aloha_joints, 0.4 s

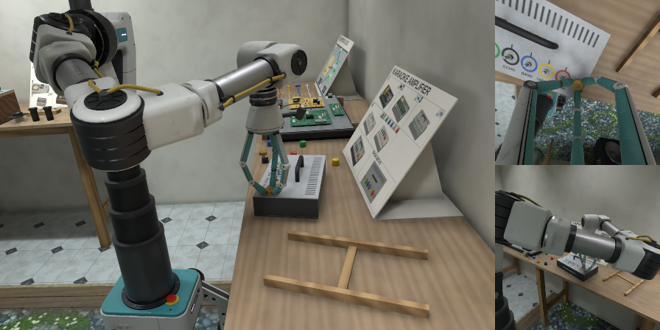R joints 66 53 -66 110 -104 98 -24, 458 -194 70, 0 0 -100, -23 -97 0, 18, tips 0 -15 198, 14 7 199, -13 8 198. Torso joints 338. Base. Camera 549 -999 471, -16 91 -38, 99 13 -9
[1.157, 0.924, -1.150, 1.919, -1.821, 1.706, -0.419, 0.11, 0.000, -0.015, 0.198, 0.014, 0.007, 0.199, -0.013, 0.008, 0.198, 0.338, 0.000, 0.000, 0.000]

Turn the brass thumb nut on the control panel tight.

[1.112, 0.917, -1.087, 1.923, -1.838, 1.737, 0.690, 0.02, 0.000, 0.000, 0.193, -0.011, -0.003, 0.189, 0.008, -0.004, 0.189, 0.337, 0.000, 0.000, 0.000]
